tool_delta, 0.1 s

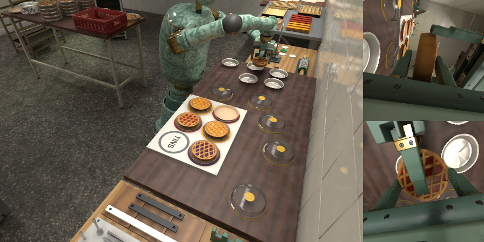R 479 641 1290, 1 100 1, 90 0 -44, 93. L 475 652 1292, -44 0 -90, -1 -100 0, 46. Base. Camera 790, 0 66 75, 100 0 0

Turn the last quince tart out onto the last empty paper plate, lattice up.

R501500500500500500497 L500500500 B500500500
